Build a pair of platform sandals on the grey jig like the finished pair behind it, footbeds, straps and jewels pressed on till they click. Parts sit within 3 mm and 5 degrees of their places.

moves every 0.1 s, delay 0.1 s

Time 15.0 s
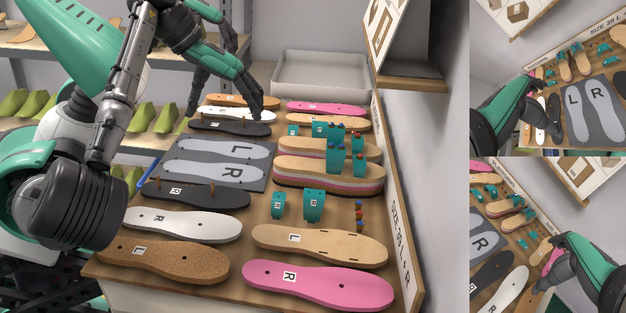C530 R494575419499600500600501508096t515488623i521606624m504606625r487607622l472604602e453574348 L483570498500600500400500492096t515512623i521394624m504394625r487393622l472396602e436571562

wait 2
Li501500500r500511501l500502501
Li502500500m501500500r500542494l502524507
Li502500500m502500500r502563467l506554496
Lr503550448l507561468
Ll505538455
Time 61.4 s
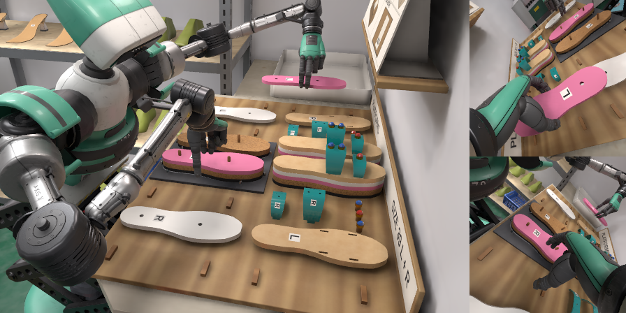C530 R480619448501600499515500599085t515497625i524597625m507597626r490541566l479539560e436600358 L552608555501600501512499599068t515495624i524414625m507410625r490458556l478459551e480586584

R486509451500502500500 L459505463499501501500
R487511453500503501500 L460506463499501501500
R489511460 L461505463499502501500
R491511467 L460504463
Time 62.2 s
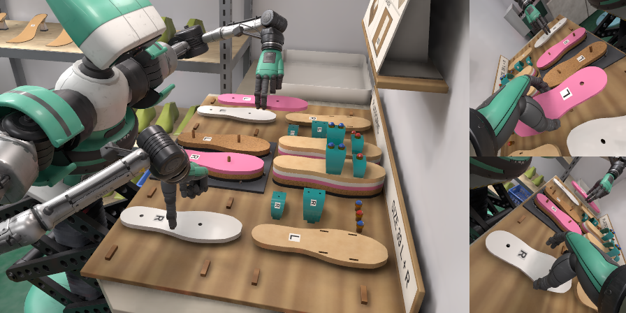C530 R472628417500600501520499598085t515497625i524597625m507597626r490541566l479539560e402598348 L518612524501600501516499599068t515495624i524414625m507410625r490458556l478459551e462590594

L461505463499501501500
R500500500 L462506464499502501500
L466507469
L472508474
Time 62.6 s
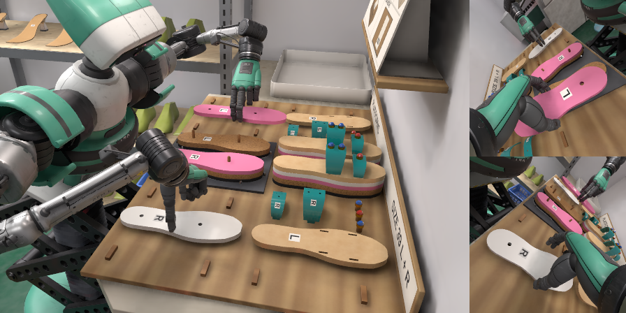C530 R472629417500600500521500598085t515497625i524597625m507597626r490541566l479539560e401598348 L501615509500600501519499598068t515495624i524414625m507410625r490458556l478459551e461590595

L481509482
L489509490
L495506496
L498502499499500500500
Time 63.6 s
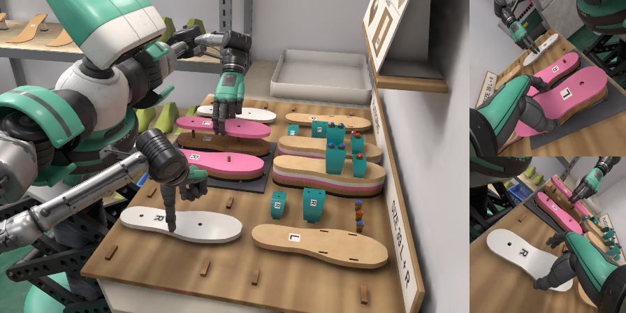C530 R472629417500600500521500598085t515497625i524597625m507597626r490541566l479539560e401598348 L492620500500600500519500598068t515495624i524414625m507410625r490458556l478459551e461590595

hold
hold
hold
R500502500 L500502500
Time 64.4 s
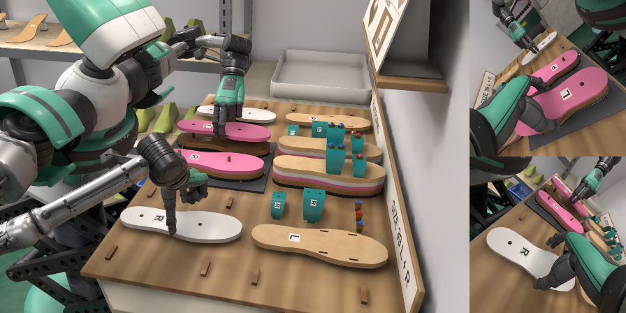C530 R472631416500600500521500598085t515497625i524597625m507597626r490541566l479539560e401599348 L493622500501600501520499598068t514495624i524414625m507410625r490457556l478459551e462590594

R499513500t500502500i500498500m500498500 L500510499
R500510500t500508500i500492500m500492500 L500511500
R501506500t500511500i500488500m500488500 L500511501
Rt500511500i500489500m500488500 L500509500
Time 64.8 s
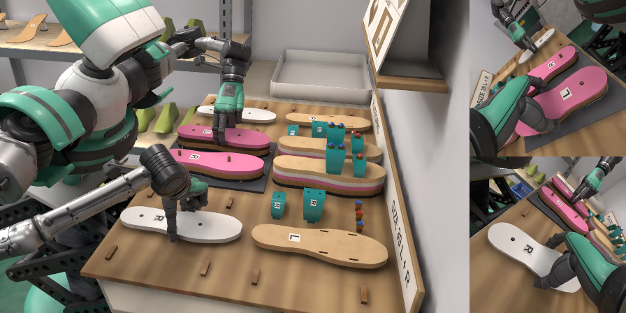C530 R472636417499600500520500598075t515502625i524592626m507592626r490541566l479539560e401600348 L492627500501600502520498598068t515495624i524414625m507410625r490457556l478459551e461591595

Rt499498500i500489500m500501500 L500506500
Rt500507500i500499500m500498499 L500503500
Rt501520500i499496500m500493499r500500498l500500498
Rt502532498i499491500m499487499r500500497l501500497
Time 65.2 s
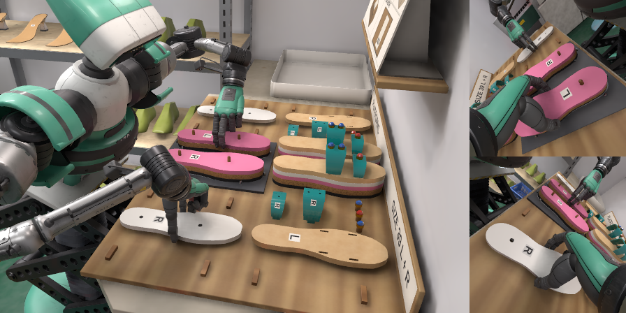C530 R472636416499600500520500598071t515502624i524586626m507590625r490541565l479539559e401600348 L493629500501600501520498598068t515495624i524414625m507410625r490457556l478459551e461591595

Rt502532497i499487499m499485498
Ri499485499m499483498r500500497l501501497
Rr500500497
Rl500500498
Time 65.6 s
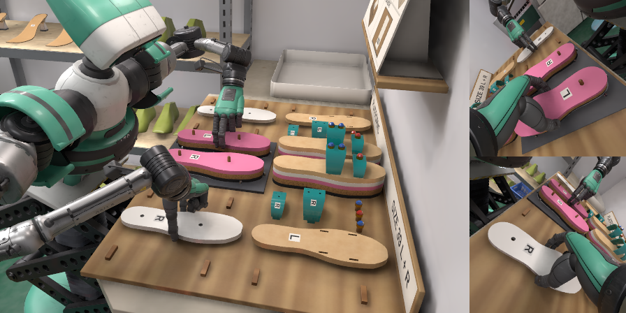C530 R472636416499600500520500598069t516505625i524587625m506590625r490541562l479540556e401600348 L493629500501600501520498598068t515495624i524414625m507410625r490457556l478459551e461591595

Rr500500497l500500498
R499499500 Lt501476498i499511499m500513498
R499494500t501530496r500501497l500501498 Lt500492500i500504500m500504500
R500488502 L500499500t500501500i500499500m500499500
R502481508 Lt500501500i500499500m500499500
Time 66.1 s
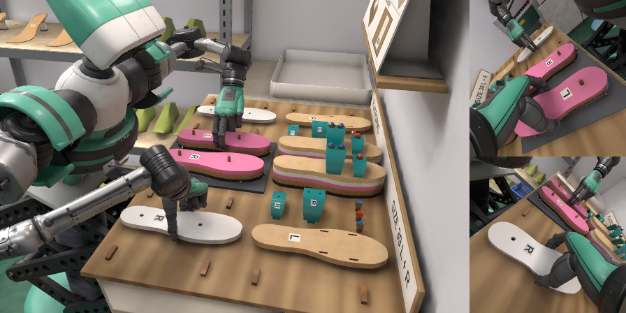C530 R472636416499600500520500598069t516505625i524587625m506590625r490541558l479540553e401600348 L493629500501600501520498598069t515495624i524413625m507410625r490457556l478459551e461591595

R504476516t500530497m500484498r499501499l500501499 L500498500t500501500i500498500m500498500
R506477523 L500494501t500501500i500498500m500498500
R508482528500501500500 L500488503t500505500i500494500m500495500r500501501l500501501
R508487531 L502482511t500507500i500492500m500493500r500500503l501502503
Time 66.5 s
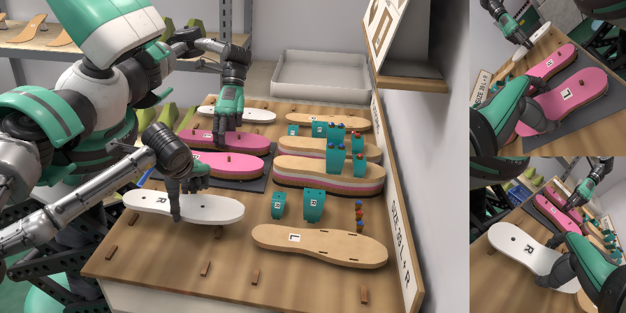C530 R473627422499600500520500598069t515505624i524587625m506590625r490542557l478541552e408600349 L493628500502600501520498598074t515498624i524411625m507407625r490457556l478459551e461591595

R508490532e533500507 L504478522t500505500m500495500r500502506l501502505
R508492532500500499500 L506482535m500499500r500501503
R508493533 L507490544r500503504
R508494533 L508498549r500502503l500500502e466505507
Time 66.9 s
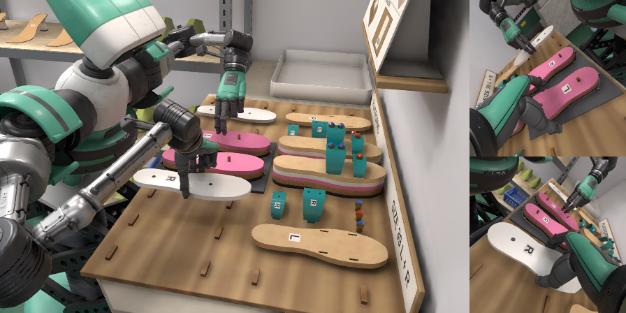C530 R477623436499600500520500598069t515504624i524586625m506590625r490542557l478542552e423601352 L494620508502600501520499598087t515504624i524403625m507401625r490459561l479461556e454590597

R509495533500501500500 L508502550500500501500t500499500r500501503
R509495533 L509504549r500500502l500500502
R509495533501501499500 L509505549
R508496533 L508506549r500499502l500500502
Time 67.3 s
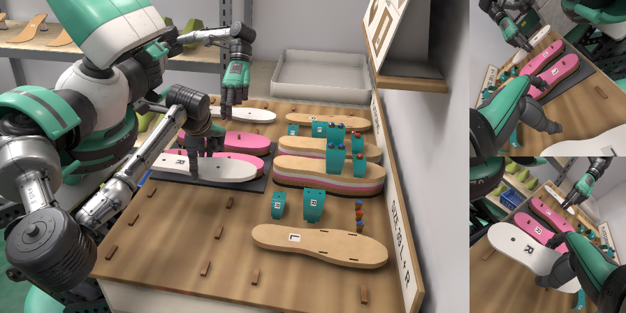C530 R480620450499600499521501598069t515504624i524586625m506590625r490542557l478542552e438601359 L497620529501600500520500598086t515504624i524403625m507402626r490460564l478461558e440592599

R508497533e527493519 L507507547500500501500e485503500
R508498533t502531497r500501499l500500499 L507508540
R508500530 L506509532
R506504522 L503509521
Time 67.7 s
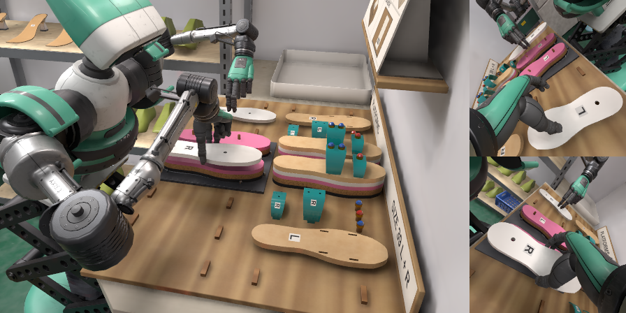C530 R484619464500600500522500598069t515504624i524586625m506590625r490542556l478542551e449599367 L500623548500600499520501598086t515503624i524403625m507402626r490460566l478461560e433593599

R503506512 L501509512
R500504505
hold
hold
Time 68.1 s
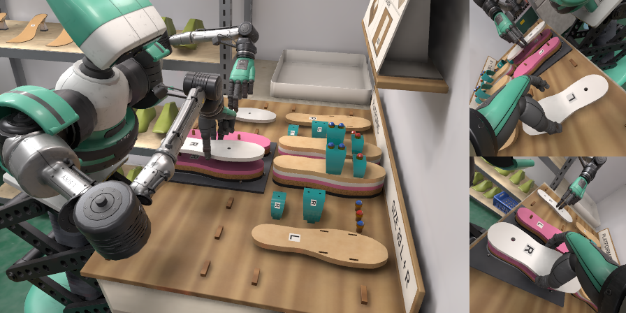C530 R485621470500600500522500598069t515505624i524586625m506590625r490543556l478542551e454599372 L501627555500600500520500598086t515503624i524403625m507402626r490459566l478461560e432593599

L500500500
hold
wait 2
R500502501499500500500 L500501500
R500504501 L500504501500501500500
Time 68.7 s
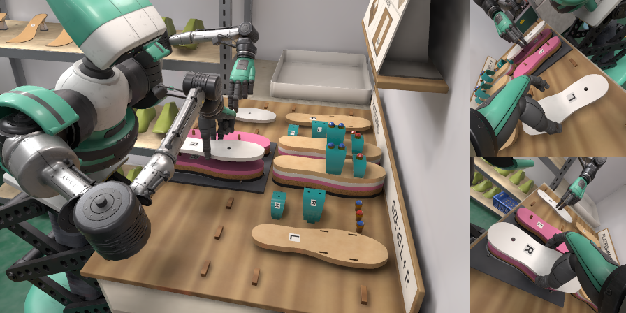C530 R485621470500600500522500598069t515505624i524586625m506590625r490543556l478542551e454599372 L502627555500600500520500598086t515503624i524403625m507402626r490459566l478461560e432593599

R500506501498500500500 L500509502
R500509501 L500512502
R500510501 L500514501
R499509500 L500514500t500496500i500504500m499502500
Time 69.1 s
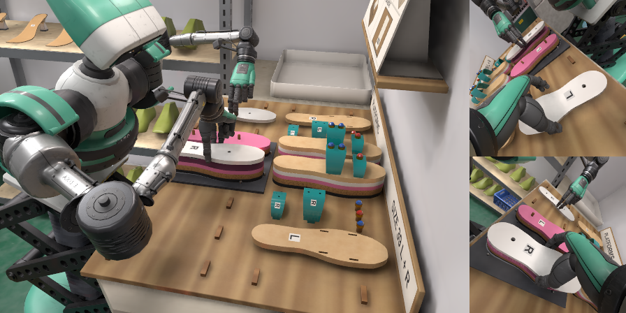C530 R485625471500600498522502598069t515505625i524586625m506590625r490543556l478542551e454600372 L502631555500600500521500598086t515503624i524403625m507402626r490459566l478461560e431592599

R499507500 L500511500t500491500i500509500m499508500
R500506500 L500506500t500487500i500513500m500512500
Lt499488500i500513500m500512500
Rt503531497i498486499 Lt499499500i499501500m500500499
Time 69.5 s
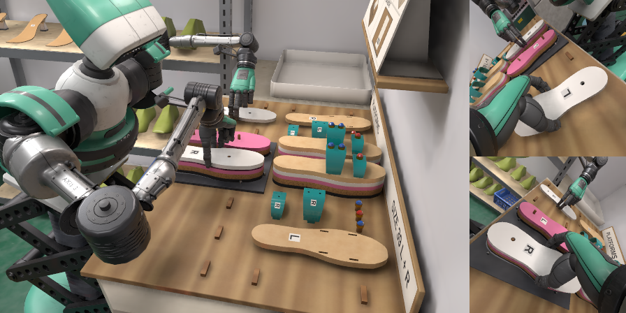C530 R485628471500600498522502598069t515504625i524586625m506590625r490543556l478542551e454601372 L502635555500600500521500598071t516496624i524412625m506409626r490459566l478461560e431592599

Lt500487500i499503500m500503499r500500498l501500499
Lt502474499i499508500m500509499r500500497l501500497
Lt503467497i499514500m500514499
Lt502469497i499515500m500515499r500500497l501500497
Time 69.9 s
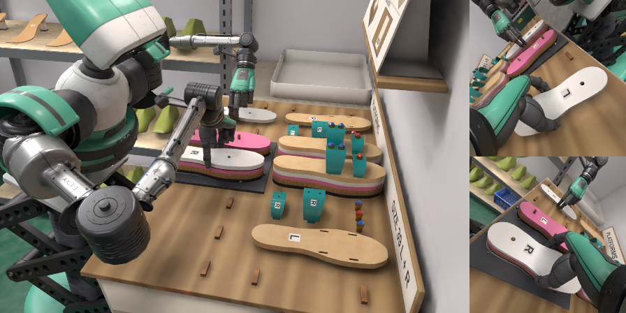C530 R485628471500600498522502598069t516504625i523586625m506590625r490543556l478542551e454602372 L502635555500600500521500598069t515494624i524412625m506408625r490460564l479461558e431592599

Lt502470496i499517499m499517498r500500497
R500500500500501500500 Lr500500497l501500498
Lr500500497l500500498
hold
Rt501523499i499489500m500488499 Lt502469496m500516498r500499497l500500498
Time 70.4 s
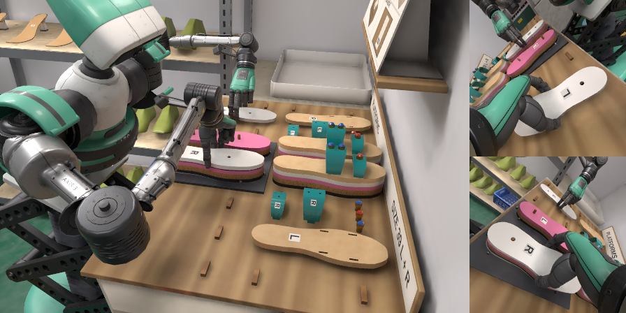C530 R485628471500600498522502598069t515504625i523586625m506590625r490543556l478542551e454602372 L502635555500600500521500598068t515494625i524413625m506409625r490460560l479461554e431592599

Rt500508500i500496500m500496500 L499494499
R500499500t500499500i500501500m500501500 L499488496
Rt500499500i500501500m500501500 L498483487r499499498l500499499
R500497500t500499500i500502500m500502500 L497481478e508503500
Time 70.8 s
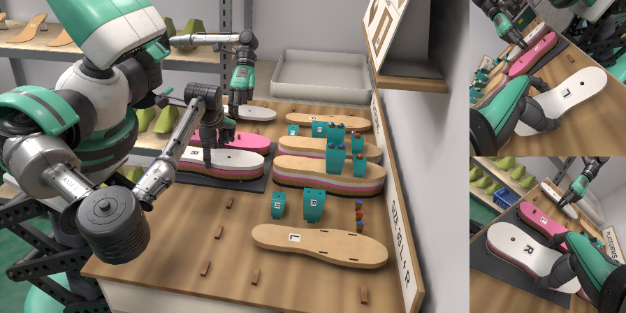C530 R485628471500600498522502597072t515502624i524588625m506591625r490543556l478542551e454602372 L501632554500600500521500598068t515494625i524413625m506409625r491459558l479461553e431592599

R500492500t500499500i500502500m500502500 L495483472
R501485498t500495500i500507500m500505500r500499501l500499501 L495486471r500499499l500499499
R505475492t500494500i500508500m500505500r500499502 L494490470
R512467485t500496500r500498506l500499504 L494491469
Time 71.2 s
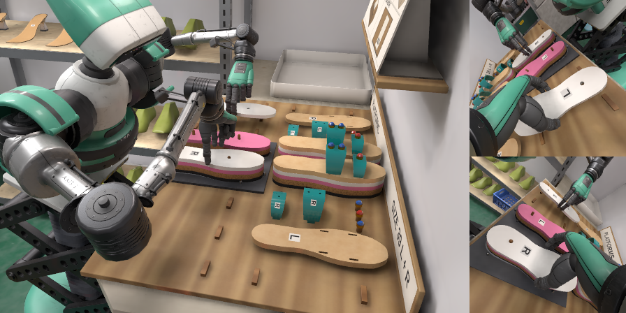C530 R486623470500600498522502597080t515499624i524593626m507595626r490542556l478541551e454600372 L500625542500600500521500598068t515494625i524413625m506409625r490458556l478459551e434593599

R521469474t500499500r500499504 L494492469500499500500
R528477464l501499506e492491491 L495493469
R532485458500499500500r500498503e491495490 L495494468
R534490457r500498503l501499504e492498492 L495493468
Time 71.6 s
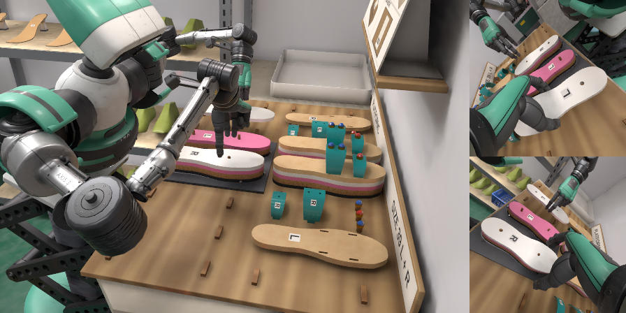C530 R496612458500600498522502597086t515496624i524597625m507597626r490541561l478540557e453596370 L497622529500600501520499598068t515494625i524413625m506409625r490458556l478459551e439592599

R534495457r500499503 L494493469
R534495457500500500500r500500502 L494493469499499500500
R533496457 L494494468
R534496457501500500500r500501501 L495495468
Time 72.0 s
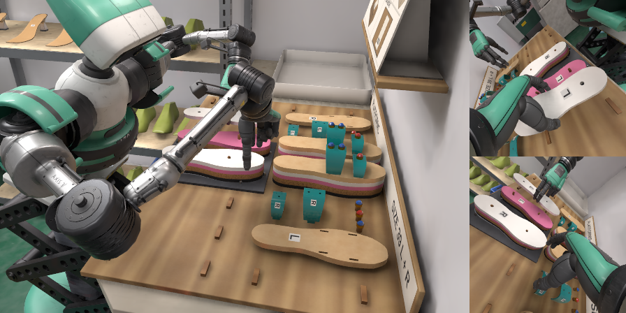C530 R511609440500600499522501598086t515496624i524597625m507597626r490539565l479539559e450595368 L495620516500600501520499598068t515494625i524413625m506409625r490458556l478459551e448591598

R534495458r500501501 L494496469
R534495458r500501501e508490507 L494498470
R534497458e510488510 L495502477
R534500458e513489514 L497505485
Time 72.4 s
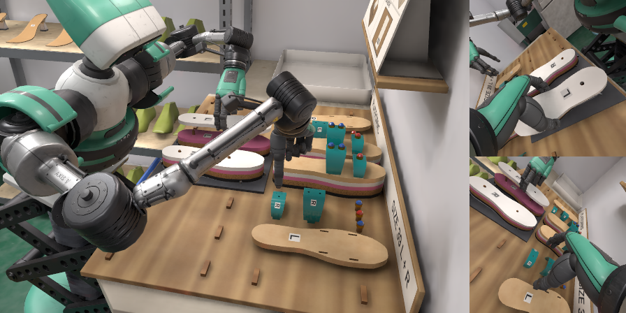C530 R525608422500600500522500598086t515496624i524597625m507597626r490540566l479539559e452594370 L493619503500600501520499598068t515494625i524413625m506409625r490458556l478459551e459590596

R531507462e514492516 L498504493
R527515467500499500500e512495516
R520522475 L500500501
R514527483
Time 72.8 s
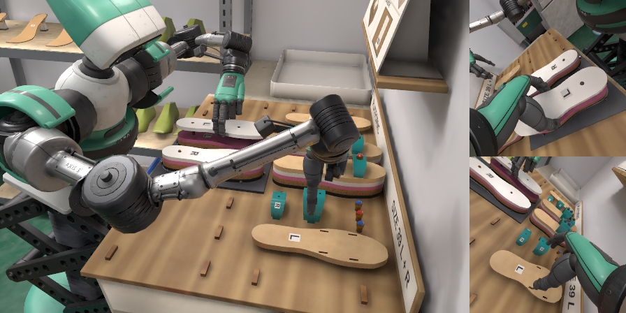C530 R538612406499600501521499598086t515496624i524597625m507597626r490540566l479539559e458590376 L492620500500600500520500598068t515494625i524413625m506409625r490458556l478459551e462590594

R509530490
R505531494
R502526497
R500519499
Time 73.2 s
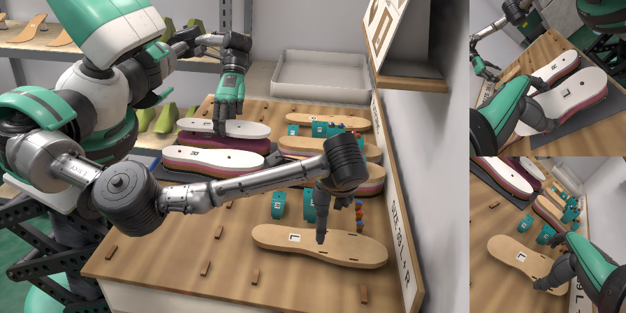C530 R541625402499600500521500598086t515496624i524597625m507597626r490540566l479539559e460594378 L493620500500600500520500598068t515494625i524413625m506409625r490458556l478459551e462590595

R500509500
hold
R500499501
hold
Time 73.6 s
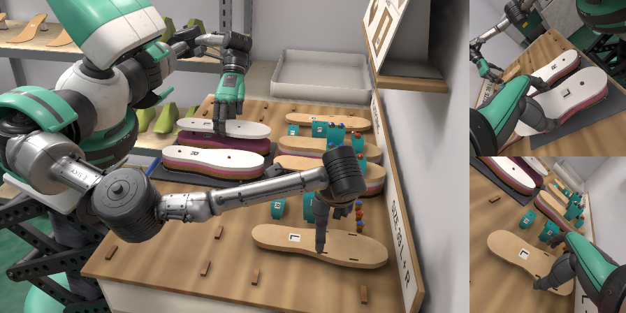C530 R542628402500600500521500598086t515496624i524597625m507597626r490540566l479539559e459597378 L493620500500600500520500598068t515494625i524413625m506409625r490458556l478459551e461590595

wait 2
R500501500 L500501499
R500504500 L500504499
R500509500499501500500 L499507499
R501512500 L499509500501500500500
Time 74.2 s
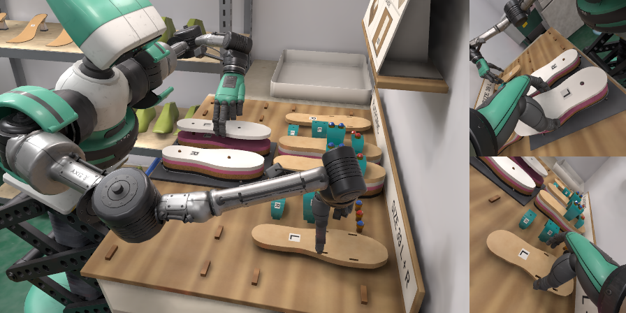C530 R542629402500600500521500598086t515496624i524597625m507597626r490540566l479539559e459597378 L493621500500600500520500598068t515494625i524413625m506409625r490458556l478459551e462590595

R500514500 L499509500
R500514501t500503500i500497500m500498500 L500509500
R500510500t500508500i500492500m500492500 L500508500
R500506500t500512500i500488500m500488500 L499505500
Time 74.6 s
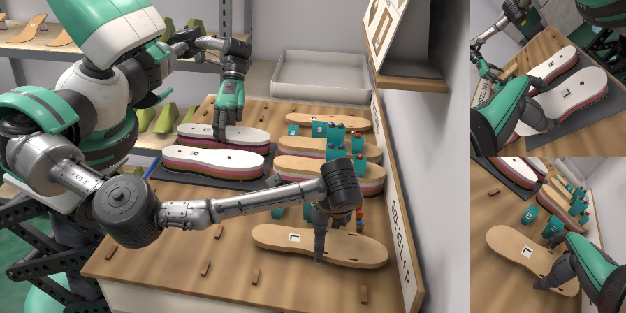C530 R542635402500600499522501598085t515497624i524596625m507597626r490540566l479539559e459600378 L493625500500600501520499598068t515494625i524413625m506409625r490458556l478459551e461591595

Rt500511500i500488500m500488500 L499502500
Rt500499500i500488500m500501500
Rt500507500i500499500m500498499
Rt501520500i499496500m500493499r500500498l500501498
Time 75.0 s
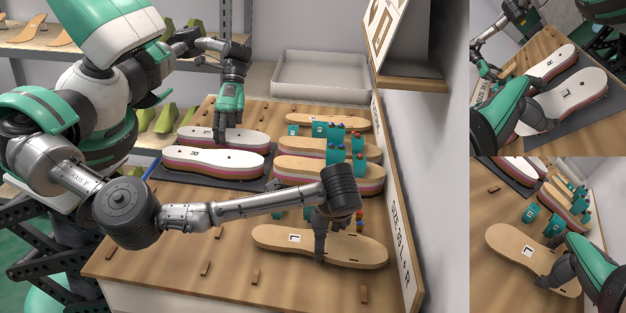C530 R542636402500600499522501598070t515502624i524585626m507589626r490540566l479539559e459600378 L492627500500600501520499598068t515494625i524413625m506409625r490458556l478459551e461591595

Rt502533497i499491499m499487498r500500497l501500497
Rt502532497i499488499m499486498r500500497l501500497
Rt502532496i499486499m499484498r500500497l501501498 L500500500
Rr500500497l501500498
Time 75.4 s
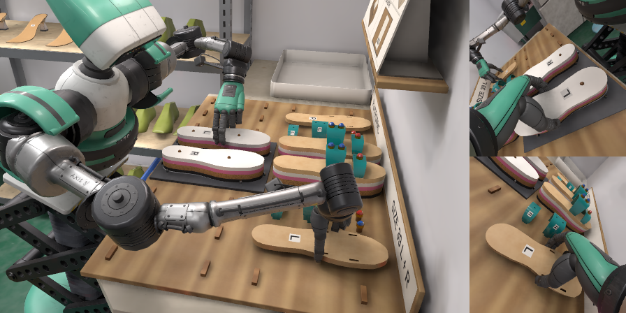C530 R542636402500600499522501598067t515505624i524586625m506590625r490540563l479539557e459600378 L492627500500600501520499598068t515494625i524413625m506409625r490458556l478459551e461591595

Ri499486499r500500497l500500498
Rm500484498r500500497l500500498
R500500501 Lt502476498i499512500m499512499l500499500
R500494501r500501497l500501498 Lt501492500i500504500m500504500l500499500
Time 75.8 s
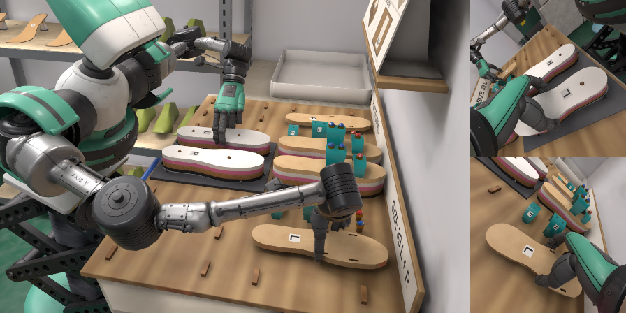C530 R542636402500600499522501598067t515506624i524585625m506589625r490540560l479540554e459600378 L492627500500600501520499598068t515494625i524413625m506409625r490458556l478459551e461591595

R500486501 L500499500t500501500i500499500m500499500l500501500
R499472502e501485500 Lt500501500i500499500m500499500l500501500
R497460505t501531496r499501499l500501499e501480500 L500498500t500501500i500498500m500498500
R493453512e500480499 L500493500t500501500i500498500m500498500
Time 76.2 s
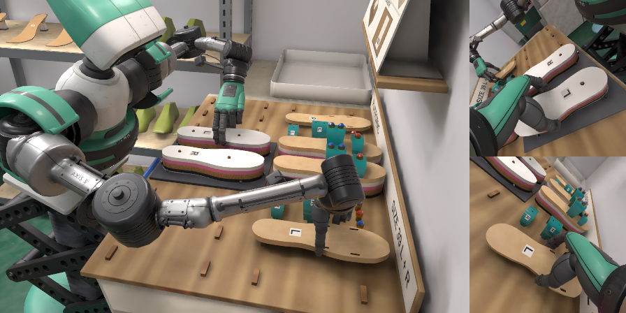C530 R542631403499600499522501598067t516506625i524586625m507589625r490541557l479541552e459598378 L493627500500600501520499598072t516497624i524411625m506408625r490458556l478459551e461591595

R489455522e498485497 L502486501t500506500i500494500m500495500r500501502l501500501
R484462531r500502499e496490495 L510477506t500507500i500493500m500494500r500503503l501502503
R481471538e495496494 L521472511m500497500r500502506l501501505
R478480543e495500494 L534479517r500501504l500501503
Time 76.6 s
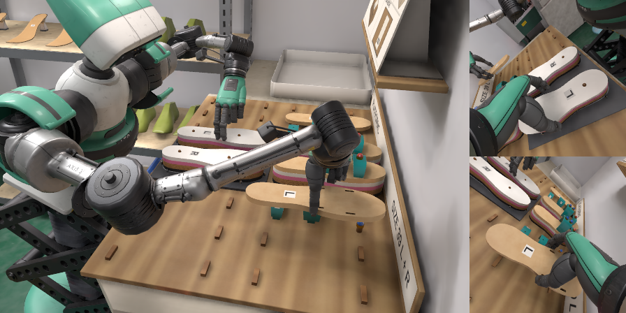C530 R537613411500600499522501598067t515506625i524585625m507589625r490542556l478542552e458591376 L494621501500600501520499598083t516502624i524406625m506403625r490459558l478460552e462590594

R476489546500499500500e496503495 L544491521m500501500r500500503l500500502
R476492548e498503498 L549498524t499499500r500500502l500500502
R476494548e501502501 L549500525r500500502l501500502
R476494548e503501503 L549500525r500500502
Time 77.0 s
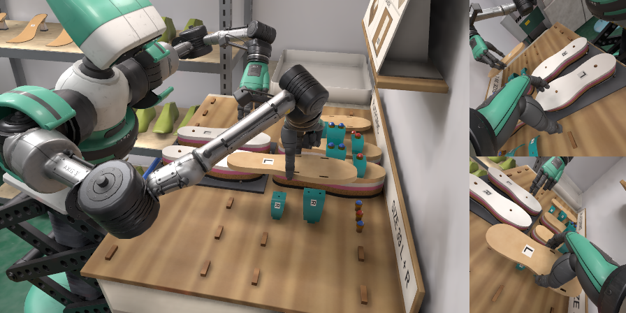C530 R528607430500600499521501598067t515506625i524585625m507589625r490543556l478542551e457591374 L511615509500600500520500598086t515504624i524404625m506402625r490460562l478461556e467590592

R476494548e504499505 L549501524r500500502l501500502
R476493548e506497508 L550501524r500500502
R476493548501499500500e508496511 L550501525r500500502l500500502
R476494548e509496513 L549501525
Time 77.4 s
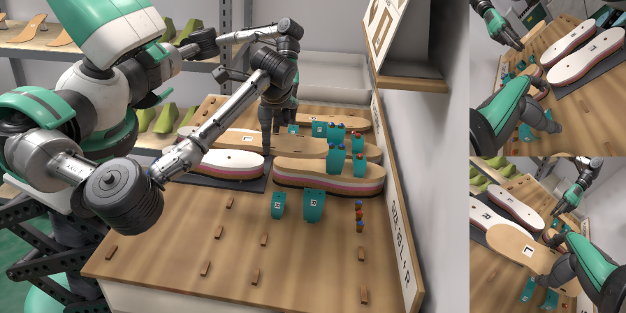C530 R517604450500600499521501598067t515506625i524585625m507589625r490543556l478542551e459591377 L532615519499600500520500598085t515503624i524403625m506403625r490460565l479461559e475590588

R476494548e510494515 L549501524
R476493548 L550500524e527494475
R476494547 L550501524e530492469
R476495547 L547503523
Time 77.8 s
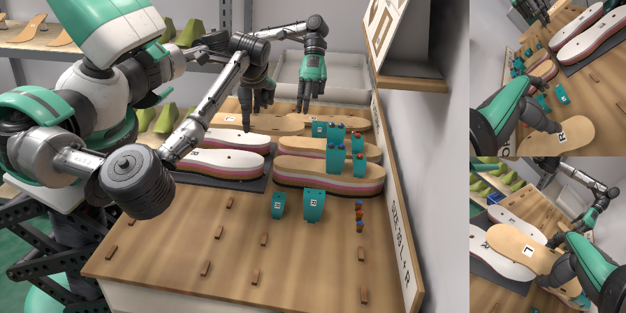C530 R507602471500600499520501598067t515506625i524585625m507589625r490543556l478542551e463588383 L553616530499600500520500598085t515503624i524403625m506403625r490460566l479461560e486589579

R477498546 L542508521
R478506542501499500500 L532516516
R481513536 L521523510
R485521528 L511523505
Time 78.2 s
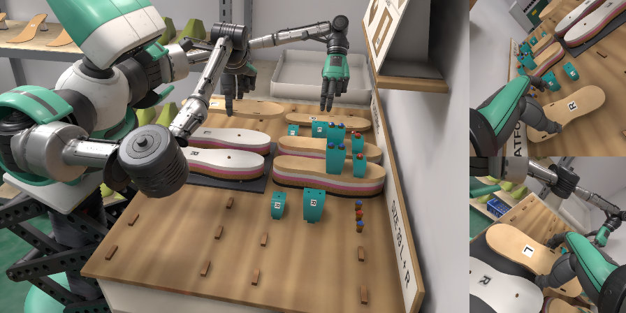C530 R497602490500600499519501598067t515506625i524585625m507589625r490543556l478542551e468585393 L570619539499600499520501598085t515503624i524403625m506403625r490460566l479461560e498587563

R490525520 L505518502
R494529512e501510502 L501509501
R497530506
R498525502
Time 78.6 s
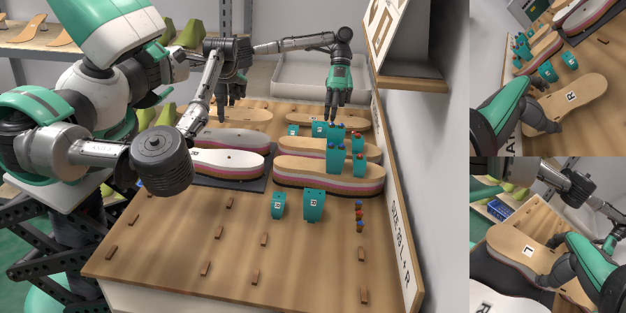C530 R492612499500600500519500598067t515506625i524585625m507589625r490543556l478542551e469589397 L573627540500600500520500598085t515503624i524403625m506403625r490460566l479461560e501589559

R499518500
R500509500 L500500500
hold
hold
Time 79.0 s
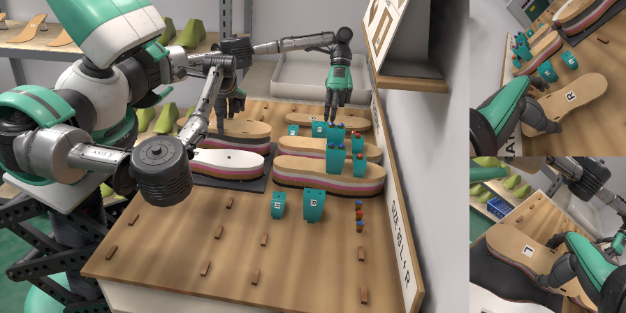C530 R492621500500600500519500598067t515506625i524585625m507589625r490543556l478542551e469593396 L573627540500600500520500598085t515503624i524403625m506403625r490460566l479461560e500589560

hold
hold
hold
R500502500500501501500 L499501500
R500505500 L499503499
